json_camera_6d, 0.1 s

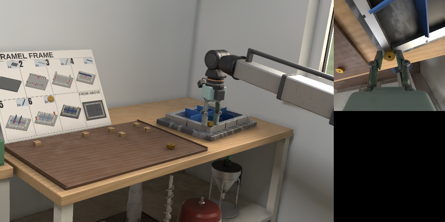R 158 38 1666, -9 96 26, 88 -4 47, 36. Base. Camera 521, 9 -96 -26
{"arm": {"position": [0.158, 0.038, 1.666], "rotation": [-0.460, -0.273, 0.845, 0.883, -0.042, 0.467], "gripper": 0.036}, "base": [0.000, 0.000, 0.000]}

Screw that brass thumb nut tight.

{"arm": {"position": [0.158, 0.038, 1.666], "rotation": [-0.460, -0.273, 0.845, 0.883, -0.042, 0.467], "gripper": 0.000}, "base": [0.000, 0.000, 0.000]}
